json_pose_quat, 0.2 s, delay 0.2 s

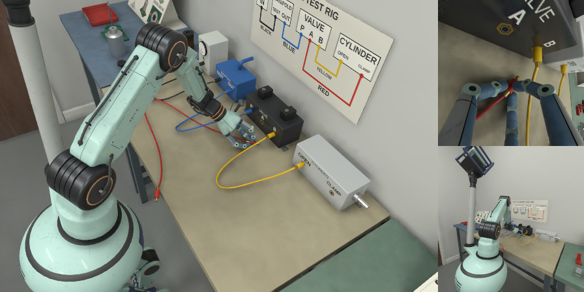R 546 151 16, 59 -48 -65, -31 -88 36, 12, tips 0 -15 143, 10 6 143, -12 10 144. Base. Camera 45 -589 924, 31 61 -73, 90 -43 2
{"arm": {"position": [0.546, 0.151, 0.016], "rotation": [0.232, 0.905, -0.083, 0.346], "gripper": 0.012, "thumb": [0.000, -0.015, 0.143], "index": [0.010, 0.006, 0.143], "middle": [-0.012, 0.010, 0.144]}, "base": [0.000, 0.000, 0.000]}

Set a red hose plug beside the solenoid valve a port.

{"arm": {"position": [0.544, 0.151, 0.018], "rotation": [0.245, 0.895, -0.081, 0.363], "gripper": 0.000, "thumb": [0.000, -0.011, 0.143], "index": [0.005, 0.003, 0.141], "middle": [-0.006, 0.002, 0.141]}}
